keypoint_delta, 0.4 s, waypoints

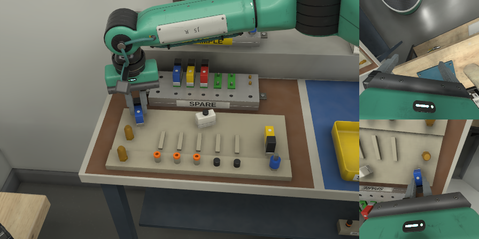R -128 608 632, 0 100 0, -99 0 -14, 17. L -244 416 134, 0 100 0, -66 0 -75, 110. Base. Camera 636, -4 72 70, 100 5 0

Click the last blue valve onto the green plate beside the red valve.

R504482502483499498517499503 L500500500500500500500500500 B500500500
